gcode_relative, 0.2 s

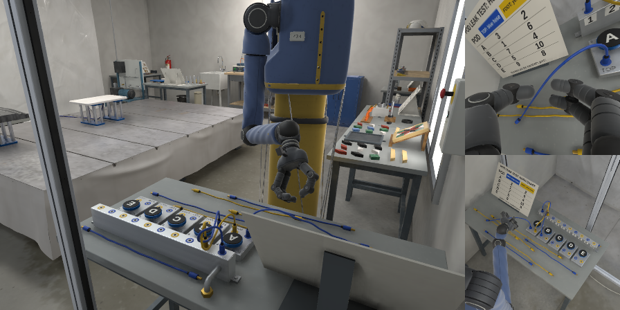R 773 -43 156, 77 13 -63, -34 -76 -56, 24, tips 0 -24 159, 15 22 160, -15 22 160. Base. Camera 1641 -108 605, -93 -15 -34, -16 99 0

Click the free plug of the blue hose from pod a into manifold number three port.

G91 G1 X2.4 Y38.0 Z2.8 A1.0 B7.3 C-0.1 S24.5
